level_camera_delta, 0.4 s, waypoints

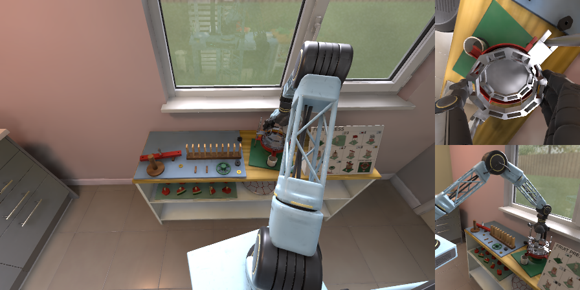R 367 759 816, -1 100 0, -41 0 91, 145, tips 0 -88 176, 30 78 179, 0 80 178, -30 78 179. Camera 919, 0 72 69, 100 0 0

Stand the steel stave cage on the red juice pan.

R500506500500500500485t500524506i500489502m500481504r500486503
